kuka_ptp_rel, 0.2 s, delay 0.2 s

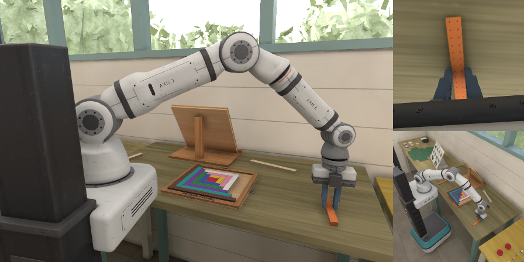R joints 73 61 72 0 47 -69, 256 -635 24, 0 0 -100, -7 -100 0, 19. Torso joints 565. Base. Camera -539 -412 440, 94 23 -24, 23 -97 -2

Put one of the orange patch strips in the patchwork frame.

PTP_REL {A1 -1.48, A2 -3.51, A3 4.65, A4 0.00, A5 -1.23, A6 -4.62}
GRIP(0.5)
